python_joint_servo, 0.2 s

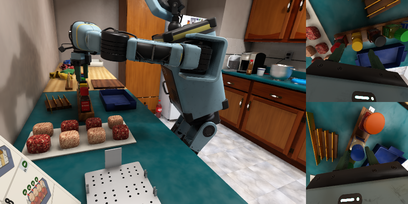R joints 106 27 -77 69 81 -98 79, 608 -197 146, 1 -2 -100, -61 -79 1, 48. L joints 115 10 -84 72 92 -97 -130, 552 28 192, 0 0 -100, -20 -98 1, 72. Torso joints 450. Base. Camera 355 932 378, -18 -93 -32, -98 17 7
right.servo_j([1.853, 0.464, -1.347, 1.212, 1.411, -1.716, 1.379])
right.gripper.move(0.048)
left.servo_j([2.005, 0.181, -1.467, 1.250, 1.597, -1.696, -2.272])
left.gripper.move(0.072)
torso.move(0.450)
base.move(0.000, 0.000, 0.000)

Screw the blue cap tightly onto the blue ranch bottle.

right.servo_j([1.875, 0.464, -1.385, 1.210, 1.434, -1.700, 0.907])
